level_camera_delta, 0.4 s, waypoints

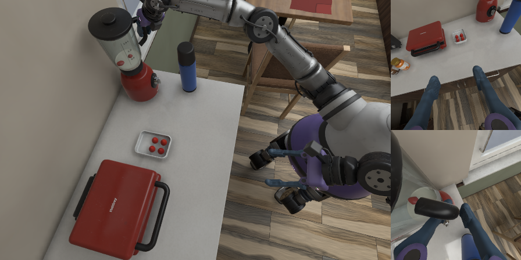R -218 524 643, -48 82 30, 74 21 63, 17. L 200 517 99, -72 67 18, 26 1 97, 70. Camera 1725, -3 92 38, 100 3 0

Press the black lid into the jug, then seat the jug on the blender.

R500493499498500503483 L501499499500500500500
